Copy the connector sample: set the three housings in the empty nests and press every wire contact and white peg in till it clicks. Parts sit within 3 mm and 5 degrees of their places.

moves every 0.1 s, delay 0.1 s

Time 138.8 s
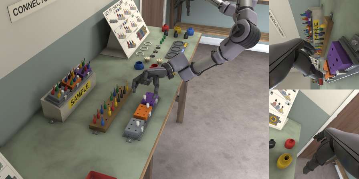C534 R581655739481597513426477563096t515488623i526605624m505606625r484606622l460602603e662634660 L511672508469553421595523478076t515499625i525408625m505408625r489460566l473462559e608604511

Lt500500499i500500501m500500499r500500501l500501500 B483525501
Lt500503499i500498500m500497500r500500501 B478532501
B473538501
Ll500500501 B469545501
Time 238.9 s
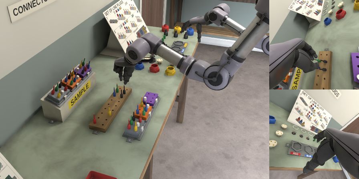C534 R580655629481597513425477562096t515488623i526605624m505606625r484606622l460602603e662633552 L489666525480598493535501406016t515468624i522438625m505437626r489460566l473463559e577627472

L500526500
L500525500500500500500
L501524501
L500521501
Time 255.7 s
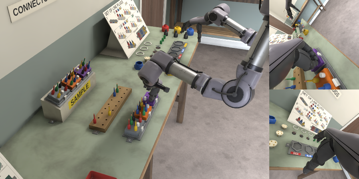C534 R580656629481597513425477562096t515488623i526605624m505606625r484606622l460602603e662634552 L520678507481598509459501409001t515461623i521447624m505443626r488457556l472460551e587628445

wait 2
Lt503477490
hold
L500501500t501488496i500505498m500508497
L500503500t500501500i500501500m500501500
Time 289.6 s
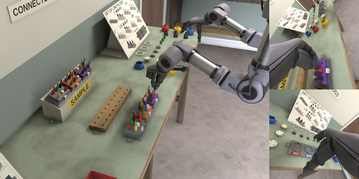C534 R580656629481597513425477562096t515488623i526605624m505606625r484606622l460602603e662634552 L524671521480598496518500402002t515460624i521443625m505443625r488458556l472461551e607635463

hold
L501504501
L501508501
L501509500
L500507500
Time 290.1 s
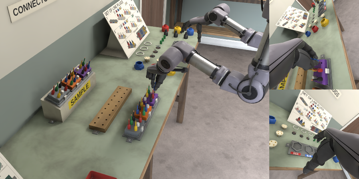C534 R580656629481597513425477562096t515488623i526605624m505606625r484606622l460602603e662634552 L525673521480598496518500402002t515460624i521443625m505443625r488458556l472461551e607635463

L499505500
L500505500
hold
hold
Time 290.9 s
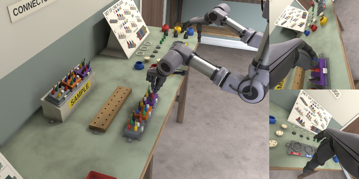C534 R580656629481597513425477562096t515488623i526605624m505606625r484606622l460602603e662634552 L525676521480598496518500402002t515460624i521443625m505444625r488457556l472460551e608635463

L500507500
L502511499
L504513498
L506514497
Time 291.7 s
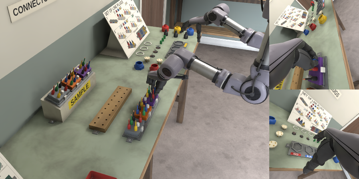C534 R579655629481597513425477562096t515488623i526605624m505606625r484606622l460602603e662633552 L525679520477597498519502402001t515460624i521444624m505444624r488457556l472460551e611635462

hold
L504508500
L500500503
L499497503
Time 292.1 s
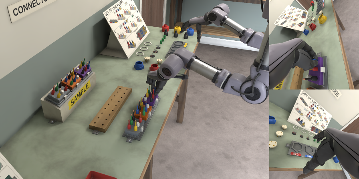C534 R580656629481597513425477562096t515488623i526605624m505606625r484606622l460602603e662634552 L525679520478598497519501402001t515460623i521444624m505444624r488457556l472460551e610635462

L500495503
hold
hold
hold
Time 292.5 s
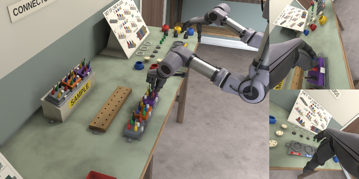C534 R580655629481597513425477562096t515488623i526605624m505606625r484606622l460602603e662634552 L525678521479598496518500402002t515460623i521444625m505443625r488457556l472460551e608635463

L500501501t503474488i499513495m500512494
L500503500t501491497i500504498m500504498
L500503500t500501500i500499500m500499500
hold
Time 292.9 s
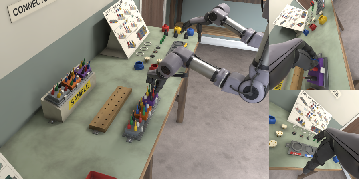C534 R580655629481597513425477562096t515488623i526605624m505606625r484606622l460602603e662634552 L525678521479598496519500402003t515461624i521443625m505443625r488457556l472460551e608635464

Lm500499500
Lt500500499i500499500m500499500
Lt500501500i500497500m500497500
Lt500502499i500496500m500496499
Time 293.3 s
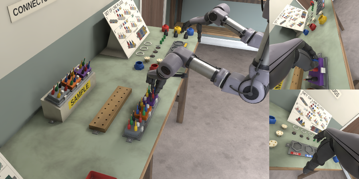C534 R580656629481597513425477562096t515488623i526605624m505606625r484606622l460602603e662634552 L525679521479598496518500402008t514464624i521442625m505441625r488457556l472460551e608635463

Lt501502499i500498500
Lm500499500
L499494500i500501500m500501501
L499484500t500502501r500501503l500501503
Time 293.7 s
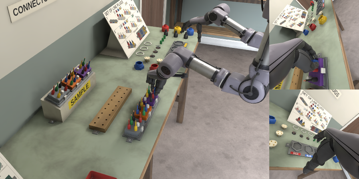C534 R580656629481597513425477562096t515488623i526605624m505606625r484606622l460602603e662634552 L525679521479598496518500402013t515466623i522439625m505437624r488457556l472460551e609635463

L499473500i500499500r500502506l501502505
L500466500t500502501m500499500r500503507l501502506
L500464500m500499500r500502506l500502505
L500466500r500501504
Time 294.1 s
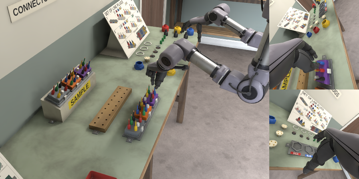C534 R580656629481597513425477562096t515488623i526605624m505606625r484606622l460602603e662634552 L525667521479598496518500402015t515468624i522438625m505438625r489460562l473462557e607635463

L500474500r500500503l500500502
L500488500l500500501
hold
hold
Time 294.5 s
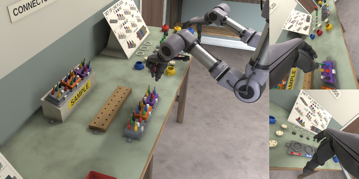C534 R580656629481597513425477562096t515488623i526605624m505606625r484606622l460602603e662634552 L525658521479598496518500402015t515468624i522438625m505438625r489460566l473462559e605635464

hold
L501494495500499500500t500505500i500495500m500496500
L502487487t500508500i501492500m500492500
L507482476500498501500t500511500i501489500m500489500
L512480467t500511500i501489500m500489500
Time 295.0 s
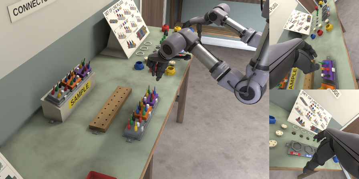C534 R580655629481597513425477562096t515488623i526605624m505606625r484606622l460602603e662634552 L525655518479598496520500402026t515474624i522432625m505432625r489460566l473462559e604634461

L521481465t500512500i501489500m500489500
L525484469500501500500t500512500i501489500m500489500
L523492479500502499500m500492500
L517501488500502498500
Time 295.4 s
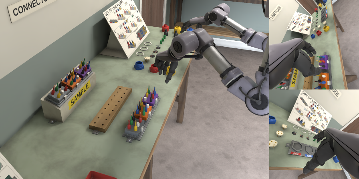C534 R580656629481597513425477562096t515488623i526605624m505606625r484606622l460602603e662634552 L534648504478597496520500402054t515488624i524419625m505419625r489460566l473462559e605629438

L509503495
hold
hold
hold
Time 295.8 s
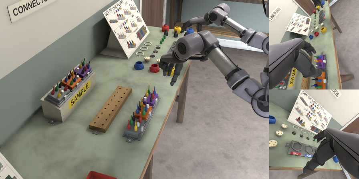C534 R580656629481597513425477562096t515488623i526605624m505606625r484606622l460602603e662634552 L537649502479598496519500402059t515490624i524416625m505416625r489460566l473462559e607626430

hold
hold
hold
hold
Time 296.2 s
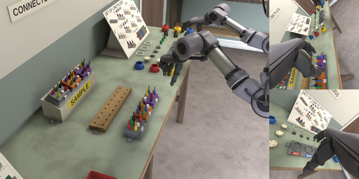C534 R580656629481597513425477562096t515488623i526605624m505606625r484606622l460602603e662634552 L537649502480598496519500402059t515490624i524416625m505416625r489460566l473462559e607626430

hold
hold
hold
hold
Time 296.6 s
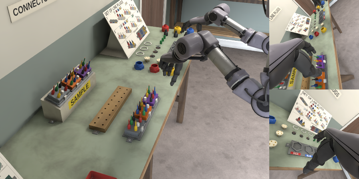C534 R580656629481597513425477562096t515488623i526605624m505606625r484606622l460602603e662634552 L537649502480598496519500402059t515490624i524416625m505416625r489460566l473462559e607626430

done
